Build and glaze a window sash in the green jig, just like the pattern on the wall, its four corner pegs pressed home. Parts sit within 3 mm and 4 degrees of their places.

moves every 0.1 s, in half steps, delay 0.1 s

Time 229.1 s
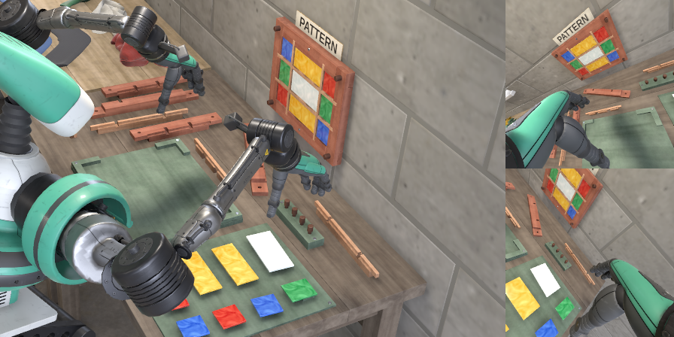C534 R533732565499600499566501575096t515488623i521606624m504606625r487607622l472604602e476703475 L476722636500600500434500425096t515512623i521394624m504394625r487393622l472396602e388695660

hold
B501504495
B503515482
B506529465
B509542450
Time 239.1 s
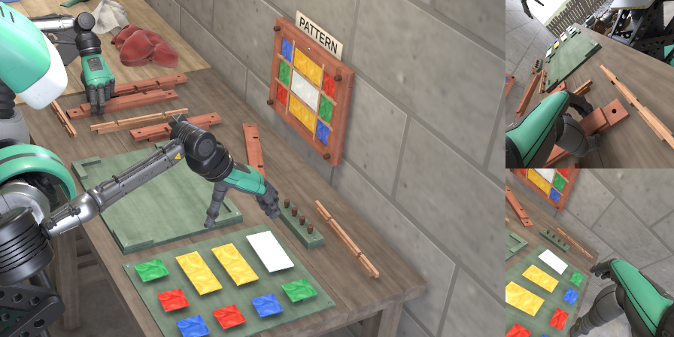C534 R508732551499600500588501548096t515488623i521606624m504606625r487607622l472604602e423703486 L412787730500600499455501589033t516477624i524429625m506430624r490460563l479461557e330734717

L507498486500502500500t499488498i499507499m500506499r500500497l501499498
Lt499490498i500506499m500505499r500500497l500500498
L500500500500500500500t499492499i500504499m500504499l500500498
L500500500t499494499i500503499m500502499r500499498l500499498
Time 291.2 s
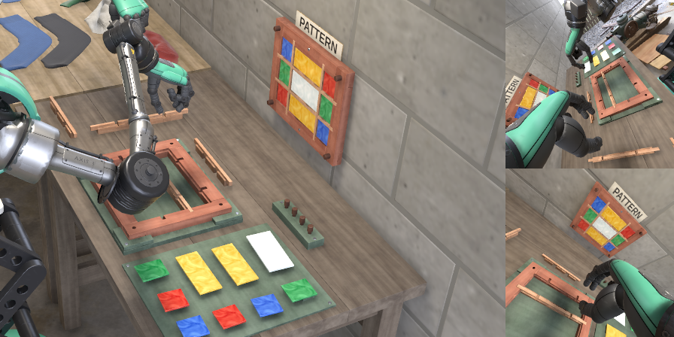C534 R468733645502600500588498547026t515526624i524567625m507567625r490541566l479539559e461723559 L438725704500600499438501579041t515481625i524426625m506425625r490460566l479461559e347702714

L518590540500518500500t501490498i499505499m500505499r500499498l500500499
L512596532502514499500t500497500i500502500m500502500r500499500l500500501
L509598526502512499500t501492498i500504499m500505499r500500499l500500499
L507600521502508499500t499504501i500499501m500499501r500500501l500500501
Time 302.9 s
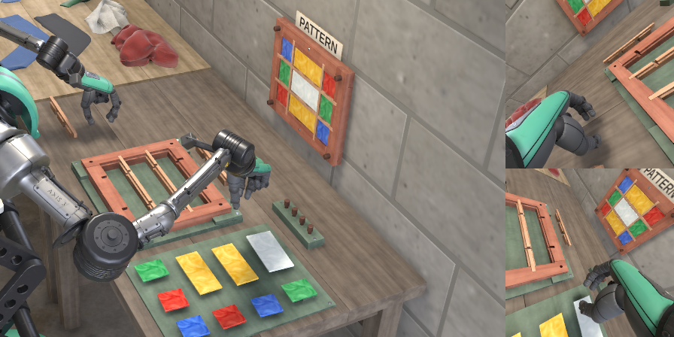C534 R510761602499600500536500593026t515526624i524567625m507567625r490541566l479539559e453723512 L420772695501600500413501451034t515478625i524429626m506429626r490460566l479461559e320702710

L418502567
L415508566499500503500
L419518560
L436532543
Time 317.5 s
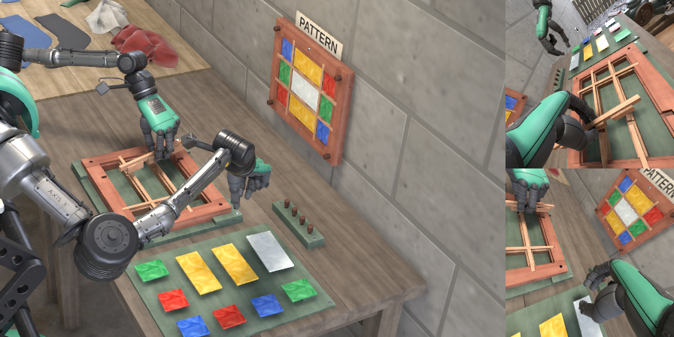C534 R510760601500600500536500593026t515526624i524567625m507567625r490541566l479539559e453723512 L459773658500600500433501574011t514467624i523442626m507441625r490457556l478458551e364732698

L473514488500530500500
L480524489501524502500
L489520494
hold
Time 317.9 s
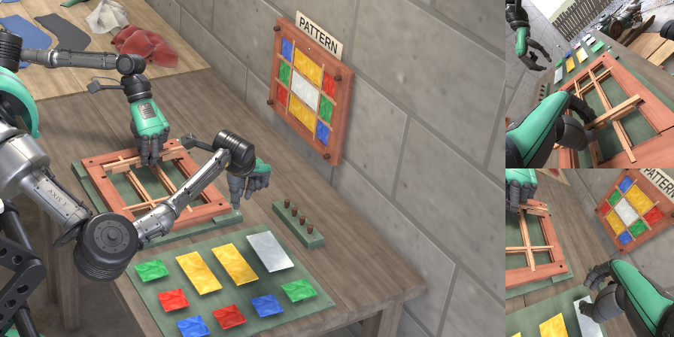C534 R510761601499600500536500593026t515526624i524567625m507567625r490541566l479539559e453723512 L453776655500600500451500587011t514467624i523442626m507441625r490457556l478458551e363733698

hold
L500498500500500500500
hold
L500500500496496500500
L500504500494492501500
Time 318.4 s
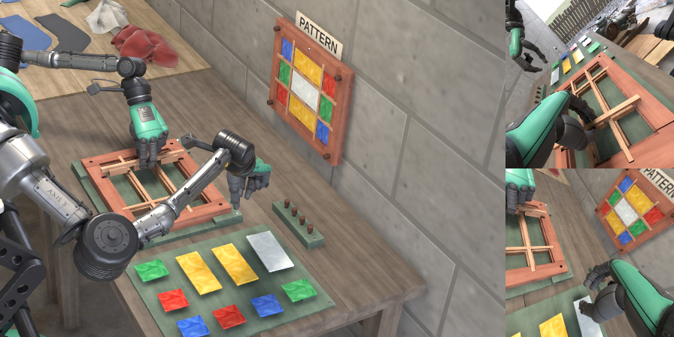C534 R510761601500600500536500593026t515526624i524567625m507567625r490541566l479539559e453723512 L453777655500600499452501588011t514467624i523442626m507441625r490457556l478458551e363733697

L498512501494494501500
L500518500
L500520500500500500500
L500520500
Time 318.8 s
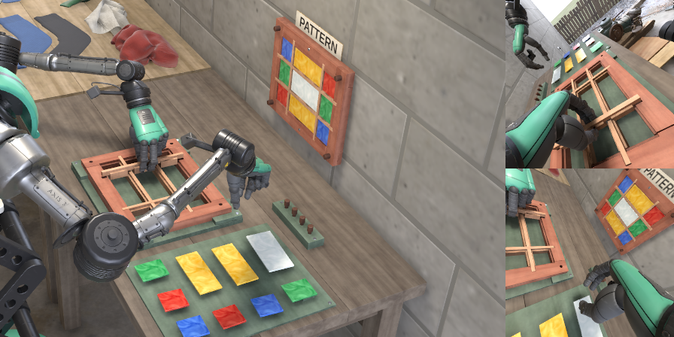C534 R510761601500600500536500593026t515526624i524567625m507567625r490541566l479539559e453723512 L453780655499600496449504586011t514467624i523442626m507441625r490457556l478458551e362734697

L500512500
hold
hold
R516500517500512500500t500498500i500503500m500502500 L500506500t502486495i499508497m499507497
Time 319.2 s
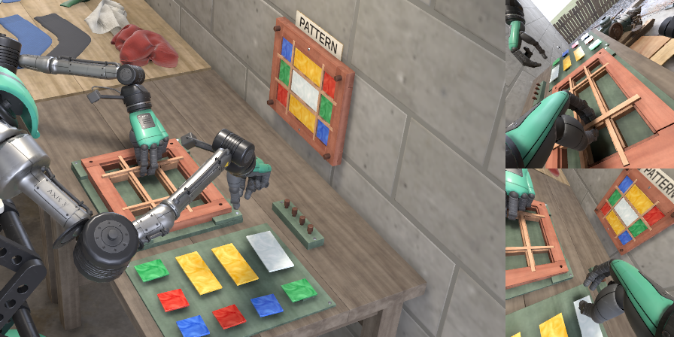C534 R510761601500600500536500593026t515526624i524567625m507567625r490541566l479539559e453723512 L453782655499600496449503586011t514467624i523441626m507441625r490457556l478458551e362735696

R533500536500524500500 L500510500t501495499i500503499m500502499
R545498548498532501500 L498508501t500501500i500499500m500499500
R549498551497536499500 L498498501t500501500i500498500
R550498554499538498500 L500478500t500501500i499498500m500498500
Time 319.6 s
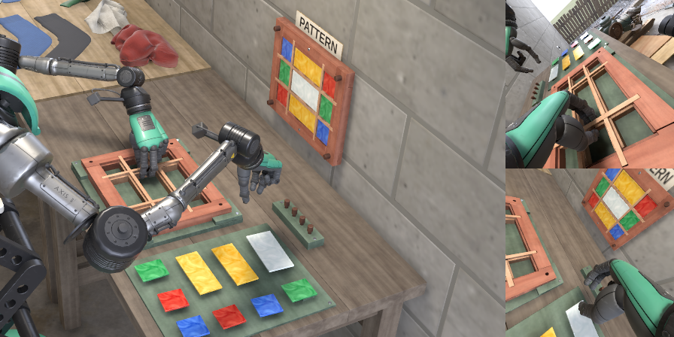C534 R517761609499600500552501585030t515524624i524570625m507569625r490541566l479539559e456724519 L453784655499600496449503586014t515469625i524440626m507440625r490457556l478458551e362735696

R550502554501540497500 L499454503t500502500i499498500m500498500
R549506553501540497500 L495428513500496500500t500505500i500493500m500494500r500501501l500501501
R549516553499538498500 L486418528500490500500r500501502
R550532554499538498500 L477420547500482500500m500496500r500502506l500501504
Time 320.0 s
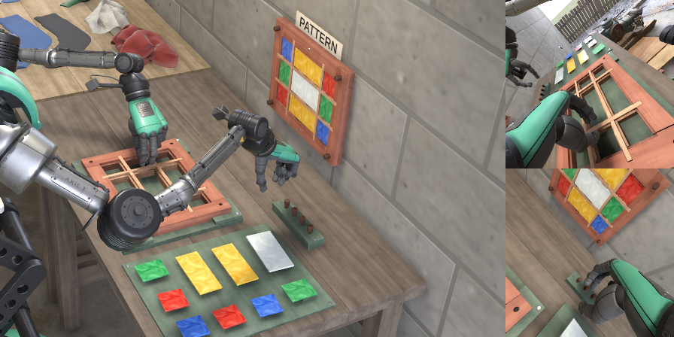C534 R528762620499600500574501568030t515524624i524570625m507569625r490541566l479539559e460725534 L452773657500600496447503585022t514472625i523436626m507435625r490458556l478459551e361733698

R549550551499536498500 L467434565501476502500r500501504l501503505
R536560537499528498500 L461450581501472502500t501500500r500501507l501501506
R521558523501518497500 L459464586500470500500
R509538509501508497500 L456478589502468499500r500501504l500499503
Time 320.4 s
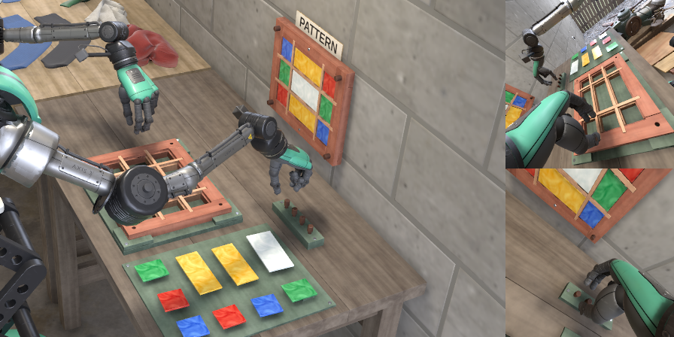C534 R537772629498600499587502550030t515524624i524570625m507569625r490541566l479539559e461725551 L445760671500600497433503574027t515474625i524433626m507433625r490459563l478461557e352726705

L454490590503466501500l500500502e426454522
L455496592501466502500e428450516
L455498592501466502500e432448510
L455500592501468502500
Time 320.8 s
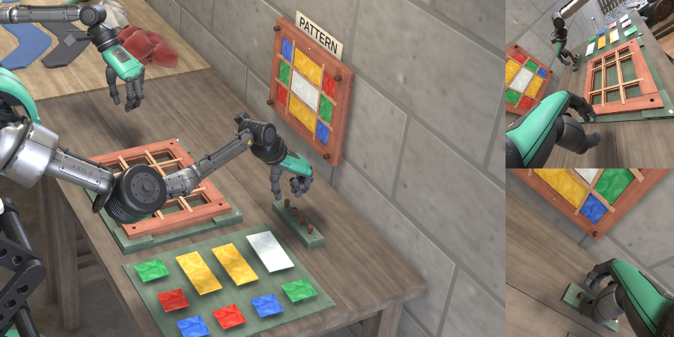C534 R537775629499600499588501548030t515524624i524570625m507569625r490541566l479539559e460726554 L436758691501600497417502555026t515474625i524433626m507433625r490460566l478461559e336716709

L455504592503468501500
L458512588503468501500
L464520577503472501500
R500500500 L477516547501482502500
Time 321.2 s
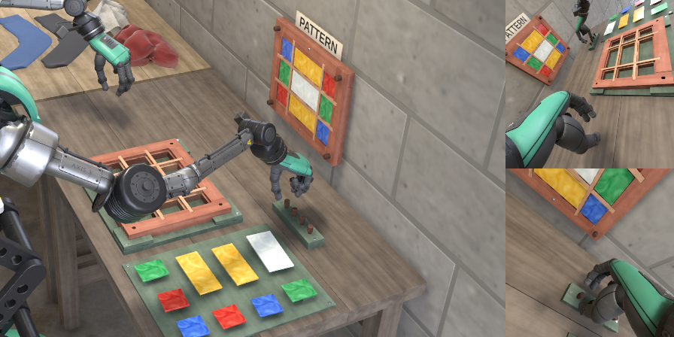C534 R537775629500600499588501548030t515524624i524570625m507569625r490541566l479539559e460726554 L427760710500600499406501534026t515474625i524433626m507433625r490460566l478461559e323705710

hold
hold
hold
hold
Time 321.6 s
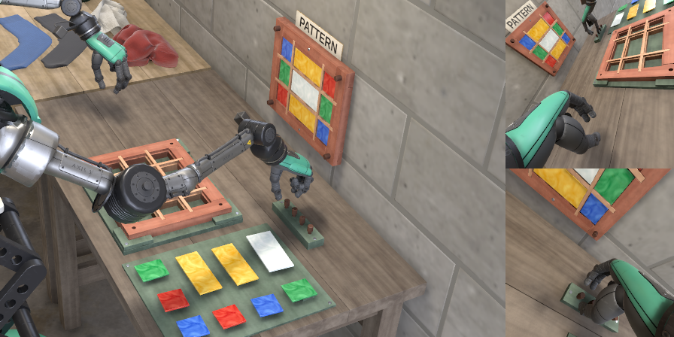C534 R537776629500600499588501548030t515524624i524570625m507569625r490541566l479539559e460726554 L425761714500600499404500529026t515474625i524433626m507433625r490460566l478461559e321702710

R498518501t500503500i500498500m500497500
R498536501499500498500t500505500i500496500m500495500
R497530499t500505500 L500500500
R499510498t500504500i500496500m500495500
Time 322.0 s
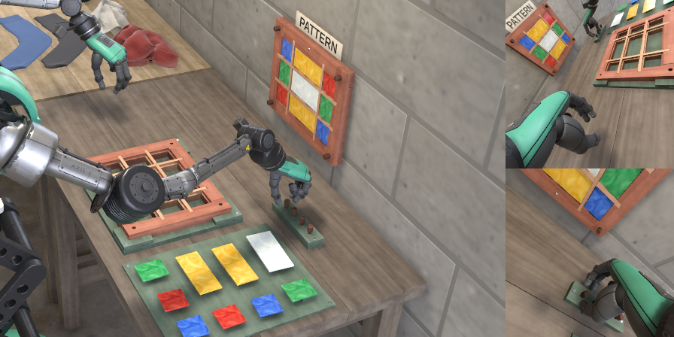C534 R537780630500600499588500548024t515527624i524567625m507566625r490541566l479539559e459727555 L425761714500600499404500529026t515474625i524433626m507433625r490460566l478461559e321702710

Rt500504500i500496500m500495500
Rt500504500i500496500m500495500
Rt499504500i500496500m500495500
Rt499504500i500496500m500495500
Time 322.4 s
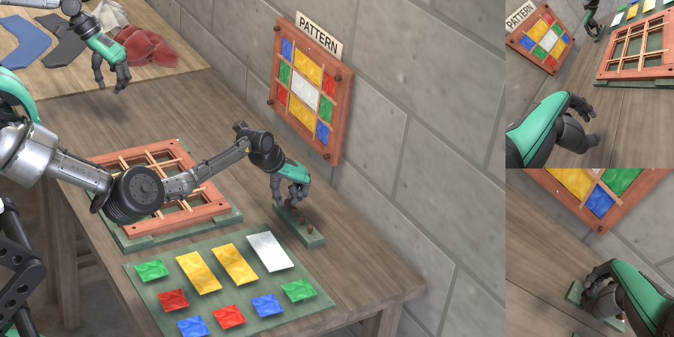C534 R537781629500600499588500548014t516532624i524562625m507560625r490541566l479539559e459727555 L425761714500600499404500529026t515474625i524433626m507433625r490460566l478461559e321702710

Rt500504500i500496500m500495500
Rt500504500i500496500m500495500
Ri500496500m500495500
R500498500t500501499i499500500m500499499
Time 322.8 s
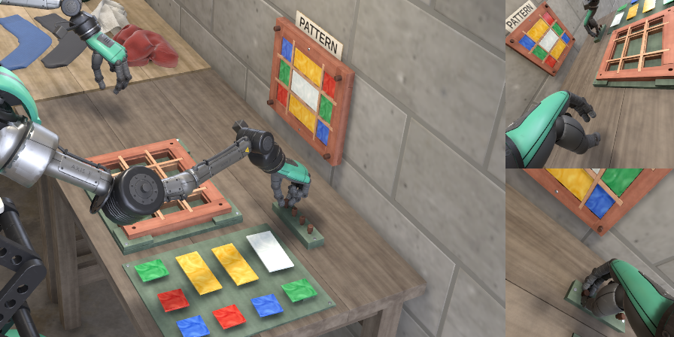C534 R537781629500600499588500548006t515535625i524558625m507555626r490541566l479539559e459727554 L425761714500600499404500529026t515474625i524433626m507433625r490460566l478461559e321702710

R500486500t501506498i499499499m499498498
R498472501t501511496i499497498m499496497r500500497l500501498
R492454506t501512496i499495498m499495497l501500497
R479444518500496500500t500509498m500496499r500500497l501500497e510488489
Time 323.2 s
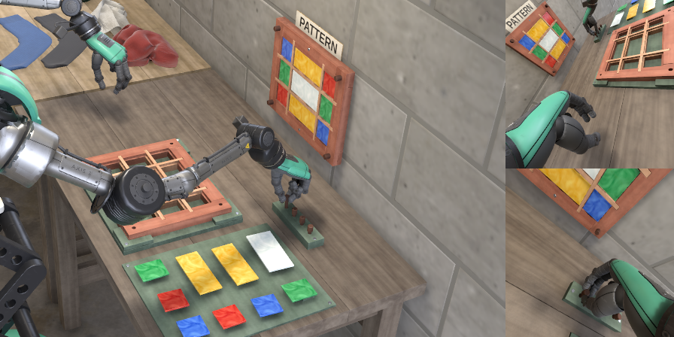C534 R537777629500600499588500548004t515538624i524559625m506553624r490541564l479539558e459727554 L425761714500600499404500529026t515474625i524433626m507433625r490460566l478461559e321702710

R453454538500490500500t500505498m500499500r500500497l501501498
R428474554501484502500l501500498
R413488565501482502500t501507498i499493498r500500497l500500498
R412496567500480500500t501508498l500500498
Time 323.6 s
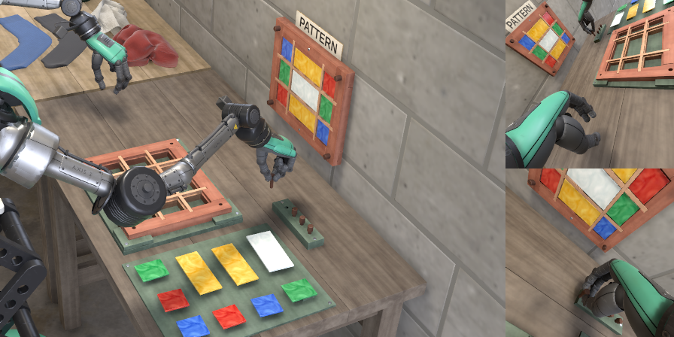C534 R525769638500600500584500555003t515538623i524559625m506552624r490541561l479539555e460727553 L425761714500600499404500529026t515474625i524433626m507433625r490460566l478461559e321702710

R412500567500480500500t501507498r500501497l500500498
R412500567501482502500t500506498l500501498
R412500567499482503500t500505498i498494498m500501500r500501498
R412500567498480501500r500501498l500501499
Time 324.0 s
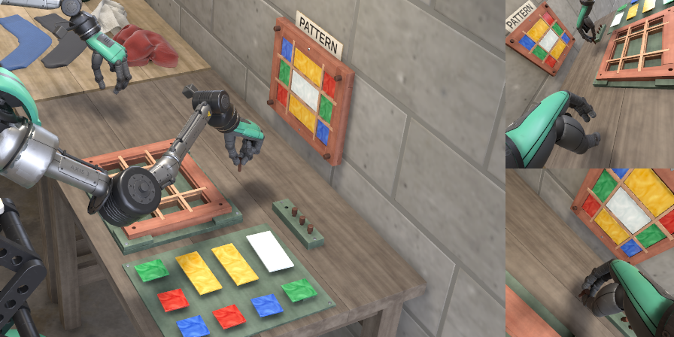C534 R507769653500600500575500566002t515538624i524559625m506552624r490541558l479540552e457730557 L425761714500600499404500529026t515474625i524433626m507433625r490460566l478461559e321702710

R412500567500480500500l500501499e487502534
R413500565501482502500
R413498565501482502500
R413500565500480500500
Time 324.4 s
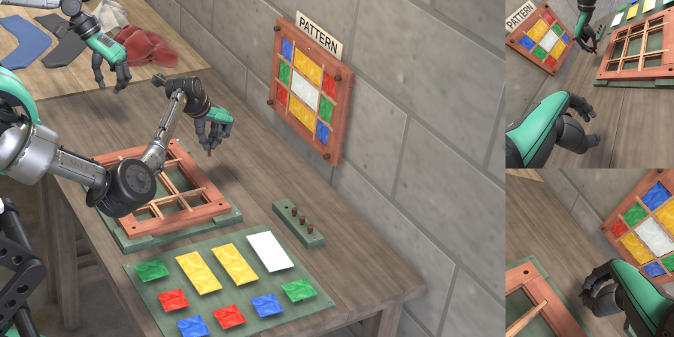C534 R488769667500600499566501576003t514538623i524559625m506552624r490542557l478541551e454731565 L425761714500600499404500529026t515474625i524433626m507433625r490460566l478461559e321702710

R414500567500480500500
R418500562500482500500
R436510548500488500500
R457520532503492501500
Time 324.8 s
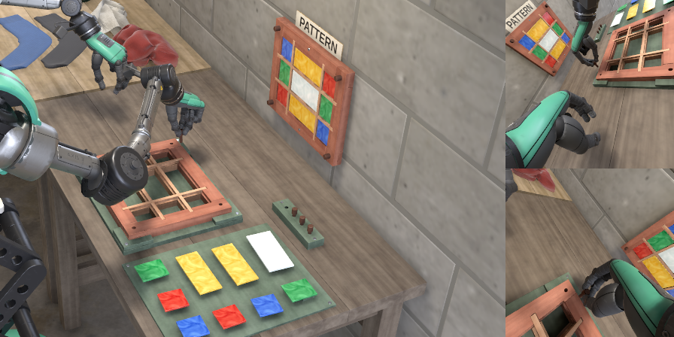C534 R471769680500600499555501584003t514538623i524559625m506552624r490542557l478541551e449732575 L425761714500600499404500529026t515474625i524433626m507433625r490460566l478461559e321702710

R479518516
R493506505500498500500
hold
Rt501505499i499493498m501501501r500501500
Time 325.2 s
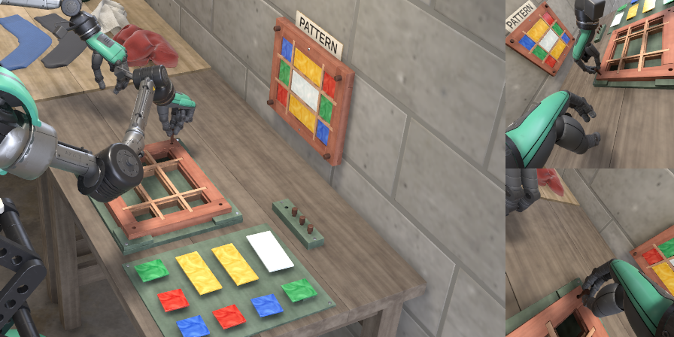C534 R467772684500600499552501585003t514538623i524559625m506552624r490542557l478541551e446732578 L425761714500600499404500529026t515474625i524433626m507433625r490460566l478461559e321702710

R499498498503500501500
R498498496508500503500
R499500494513500505500
R500506496511500504500
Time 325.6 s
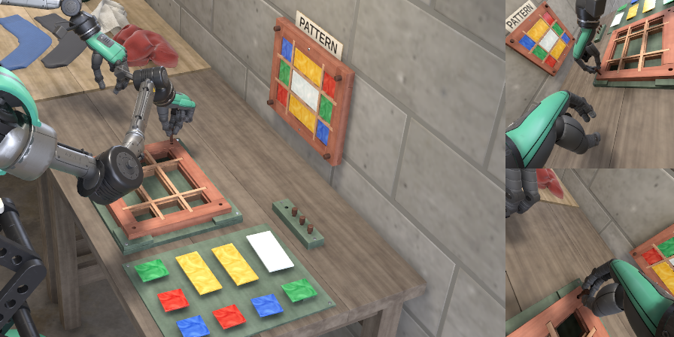C534 R466772683499600503552498585003t515538624i524559625m506553624r490543557l478541551e446733577 L425761714500600499404500529026t515474625i524433626m507433625r490460566l478461559e321702710

R499512498
R500512500
R500512500
R500508500
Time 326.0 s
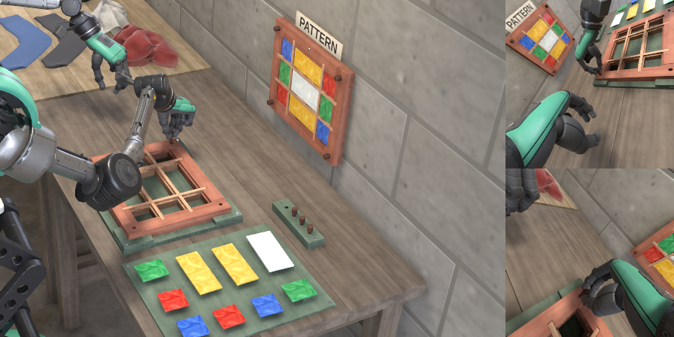C534 R467774683498600506552496585003t515538624i524559625m506552624r490543557l478541551e446735575 L425761714500600499404500529026t515474625i524433626m507433625r490460566l478461559e321702710

hold
hold
R497502499t500504499i499495499
Rt500501499i499498499
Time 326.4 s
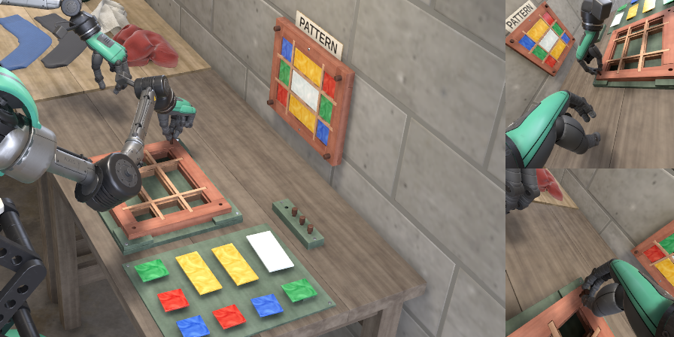C534 R467775683498600506552496585003t515538624i524559625m506552624r490543557l478541551e446735575 L425761714500600499404500529026t515474625i524433626m507433625r490460566l478461559e321702710

R500502500t500499500i500501500
R500500500t500499500i500501500m500502500
R500484500t500498500i500502500m500503500e509490500
R498470496499500498500t500497500i500502500m500504500
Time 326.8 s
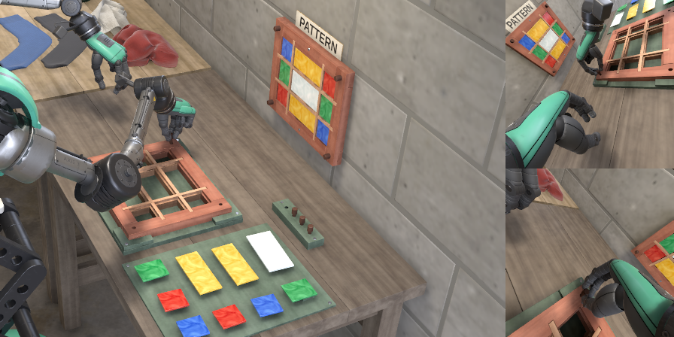C534 R466775683497600506552496585006t515536624i525561626m506553624r490543557l478541551e446735575 L425761714500600499404500529026t515474625i524433626m507433625r490460566l478461559e321702710

R496474480494500496500t500494500i500505499m500508500r500499501l500499501
R494490466487500495500t500489501i500510500m500514501r500498503l500499504
R495506474489500496500t500491500i499507500r500499503l500499503
R498518490r500499507l501499506
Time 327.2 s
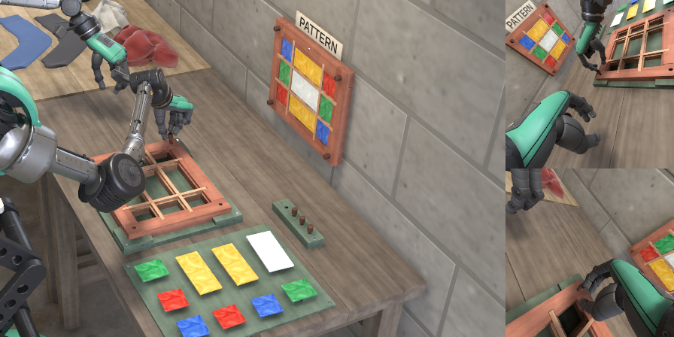C534 R465771678500600501552499585023t515528624i525568625m506565625r490541559l478540554e448734573 L425761714500600499404500529026t515474625i524433626m507433625r490460566l478461559e321702710

R499524498498500501500
R500528500l501499504
R500528500r500500502l500500502
R497532499
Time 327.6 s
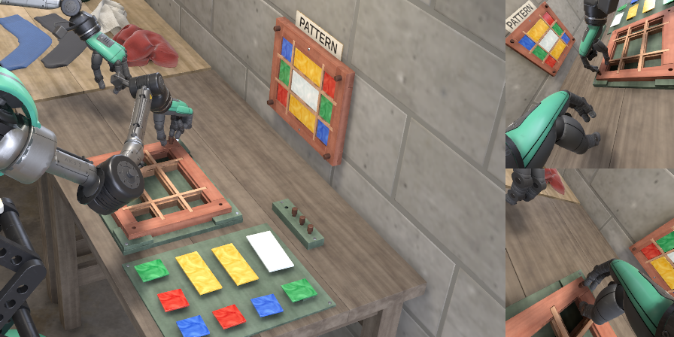C534 R466774678501600501552499585029t515525624i523568625m506569625r490541565l479539559e447735572 L425761714500600499404500529026t515474625i524433626m507433625r490460566l478461559e321702710

R498530496
Ri501502501
hold
hold
R498496496 L501500502
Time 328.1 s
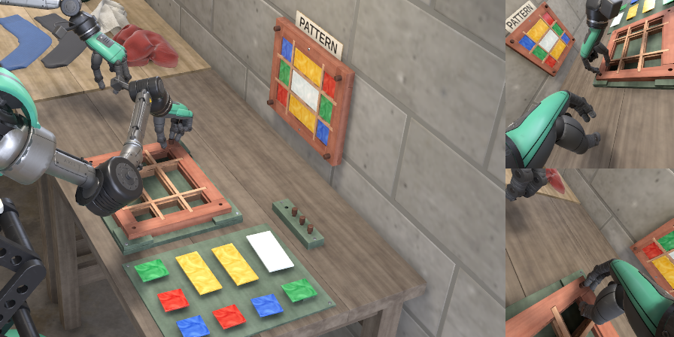C534 R466775678501600501552498585029t515525624i523568625m506569625r490541565l478539560e447736572 L425761714500600499404500529026t515474625i524433626m507433625r490460566l478461559e321702710

R503474492
R532466477498506501500i501501501
R563472455498514501500i500499500
R581484440498516501500
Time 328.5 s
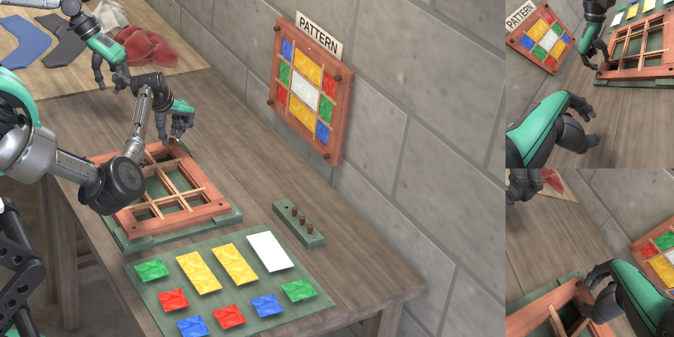C534 R468772676501600500554500584030t515525624i524570626m506569625r490541565l478539560e448735571 L425761714500600499404500529026t515474625i524433626m507433625r490460566l478461559e321702710

R585492436500516500500e526492454
R585498436500516500500e523492453
R586500438500518500500e520492456
R586500438500518500500
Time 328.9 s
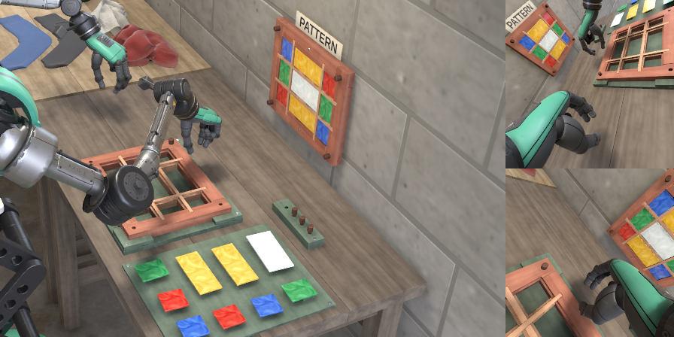C534 R486769663500600500564500577030t515525624i524569626m506569625r490541565l478539560e453733561 L425761714500600499404500529026t515474625i524433626m507433625r490460566l478461559e321702710

R588500437500518500500
R586498438500516500500
R585498436500516500500
R585498436500516500500
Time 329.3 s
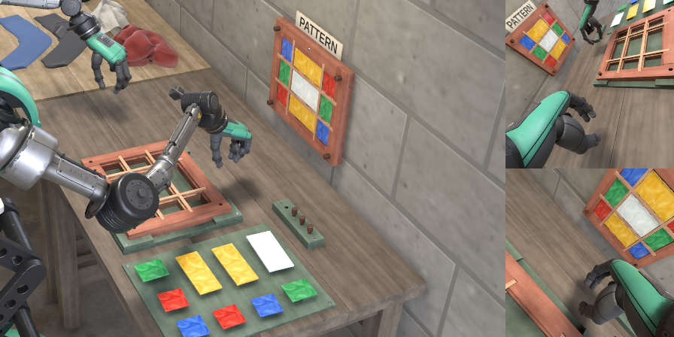C534 R504770650500600500573500568030t515525624i524569626m506569625r490541565l478539560e456732554 L425761714500600499404500529026t515474625i524433626m507433625r490460566l478461559e321702710

R586500438500518500500
R586500438499518498500
R586500438499518498500
R585502436500516500500
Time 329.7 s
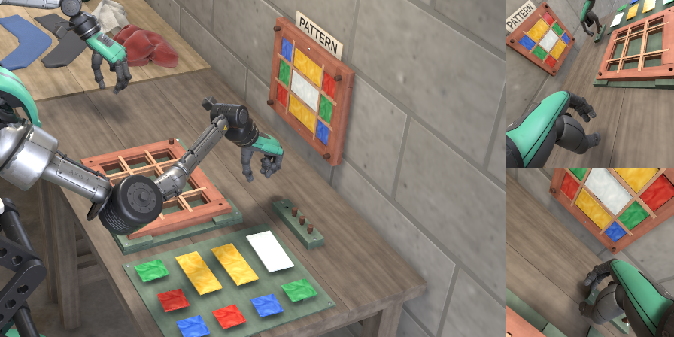C534 R522770636500600500581500559030t515525624i524569626m506569625r490541565l478539560e459729549 L425761714500600499404500529026t515474625i524433626m507433625r490460566l478461559e321702710

R583506439500516500500
R564524452499514498500
R541536469499508498500
R520526485
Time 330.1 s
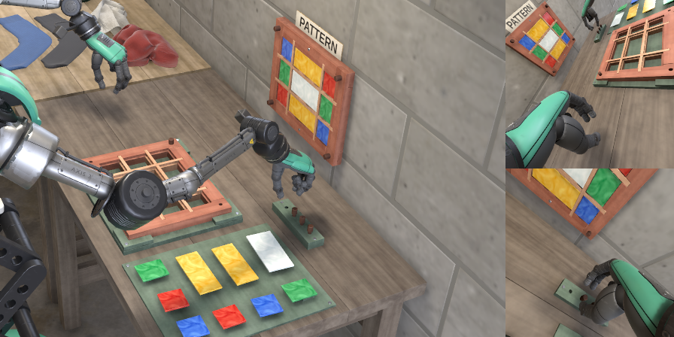C534 R539772624499600499587501549030t515525624i524569626m506569625r490541566l478539560e461726549 L425761714500600499404500529026t515474625i524433626m507433625r490460566l478461559e321702710

hold
R500500500502502499500
hold
hold
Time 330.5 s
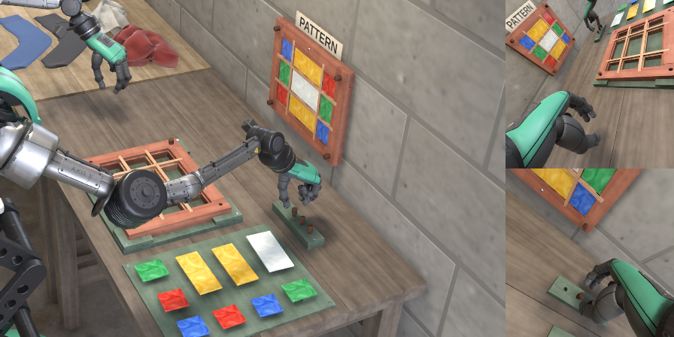C534 R541775622500600500588500548030t515525624i524569626m506569625r490541566l478539560e461726550 L425761714500600499404500529026t515474625i524433626m507433625r490460566l478461559e321702710

R498520501497500499500t500501501i500496500m500497500
R498538501t500504501i500493500m500495500e497504503
R498532501m500495500e498502501
Rt500506500i500493500m500495500e499500498
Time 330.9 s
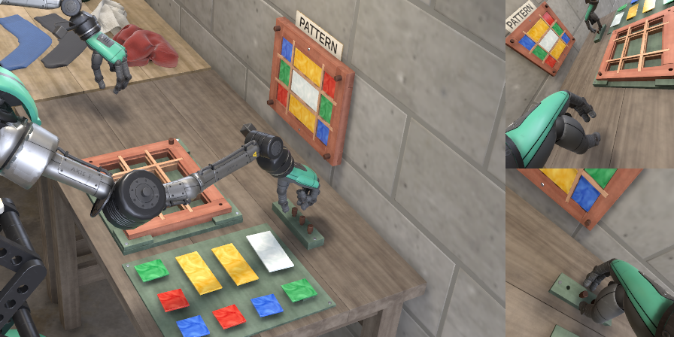C534 R541779622500600499588501548026t515526625i524566626m506567625r490541566l478539560e460727550 L425761714500600499404500529026t515474625i524433626m507433625r490460566l478461559e321702710

Rt500506500i500493500m500495500
Rt500506500i500493500m500495500
Rt500506500i500493500m500495500
Rt500506499i500493499m500495500
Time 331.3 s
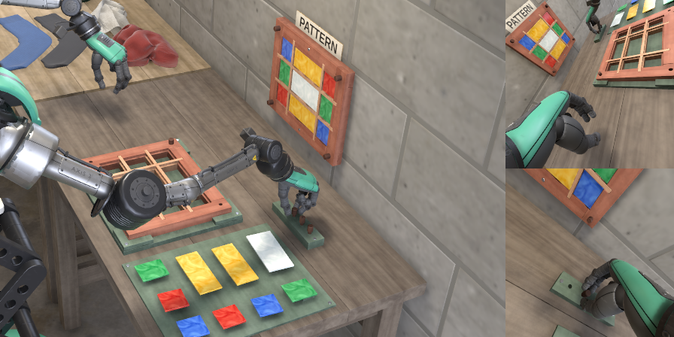C534 R541781622500600499588500548011t515533625i524558626m506560625r490541566l478539560e460727550 L425761714500600499404500529026t515474625i524433626m507433625r490460566l478461559e321702710

Rt500506499m500495500
Rt501505499i499497499m500498499
Rt501509497i498496498m499497497r500500499l501500498
R498498501t502513496i498495498m499495497r500500497
